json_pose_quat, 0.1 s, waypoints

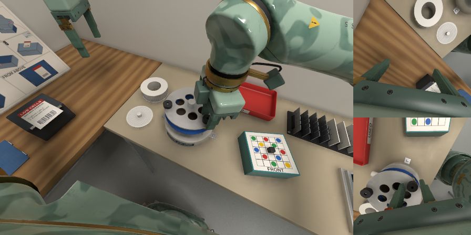R 408 -1 130, 0 1 -100, -91 -42 0, 37. L 528 403 206, 0 0 -100, -94 -35 0, 110. Base. Head 17 56. Camera 204 21 408, 54 17 -83, 30 -95 0
{"right": {"position": [0.408, -0.001, 0.130], "rotation": [0.003, -0.841, 0.541, 0.003], "gripper": 0.037}, "left": {"position": [0.528, 0.403, 0.206], "rotation": [0.000, 0.822, -0.569, 0.003], "gripper": 0.110}, "base": [0.000, 0.000, 0.000], "head": [0.302, 0.972]}

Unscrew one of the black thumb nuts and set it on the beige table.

{"right": {"position": [0.408, 0.000, 0.130], "rotation": [0.000, -0.747, 0.665, 0.006]}, "left": {"position": [0.527, 0.403, 0.206], "rotation": [-0.001, 0.823, -0.568, 0.005]}, "head": [0.289, 0.971]}
